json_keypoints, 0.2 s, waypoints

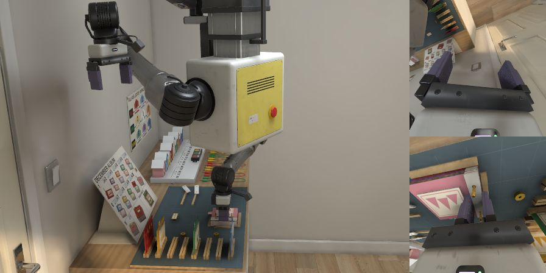R 175 -142 50, 0 0 -100, -54 84 0, 19. L 140 391 671, -3 -1 -100, -1 100 -1, 94. Base. Camera -829 1178 855, 61 -74 -27, -78 -63 -3
{"right": {"points": [175.5, -142.6, 169.6, 185.9, -158.8, 49.6, 164.9, -125.9, 49.6]}, "left": {"points": [143.3, 392.5, 791.0, 139.3, 447.7, 670.2, 140.2, 333.7, 671.9]}, "base": [0.0, 0.0, 0.000]}

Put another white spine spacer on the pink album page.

{"right": {"points": [175.4, -142.7, 167.5, 180.8, -150.7, 47.5, 169.9, -133.7, 47.5]}, "left": {"points": [143.1, 392.5, 791.0, 139.2, 447.7, 670.2, 140.1, 333.7, 671.9]}}
